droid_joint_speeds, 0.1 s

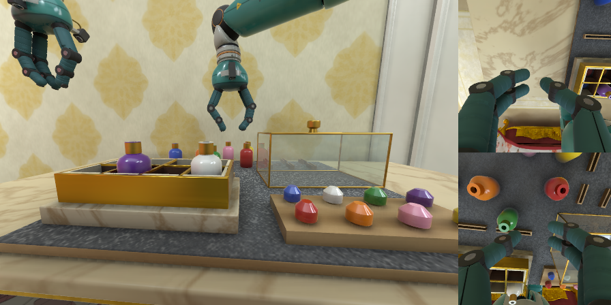R joints 139 27 -88 56 -70 96 -45, 580 34 935, -1 -6 -100, 21 -98 6, 34, tips 0 -26 145, 12 25 146, -12 25 147. L joints 149 98 -95 99 -67 105 -57, 465 375 1020, 1 -1 -100, -1 -100 1, 13, tips 0 16 146, 12 -14 147, -12 -14 147. Torso joints 339. Base. Head 5 8. Camera 182 8 919, 99 9 -14, 9 -100 0

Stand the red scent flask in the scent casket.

[-0.11, -0.24, -0.05, -0.92, -0.14, 0.10, -0.88, 0.73, 0.000, 0.000, 0.000, 0.000, 0.000, 0.000, 0.000, 0.000, 0.000, 0.00, 0.01, 0.00, 0.00, 0.00, 0.00, -0.01, 0.90, 0.000, 0.000, 0.000, 0.000, 0.000, 0.000, 0.000, 0.000, 0.000, 0.000, 0.000, 0.000, 0.00, 0.00, 0.00]
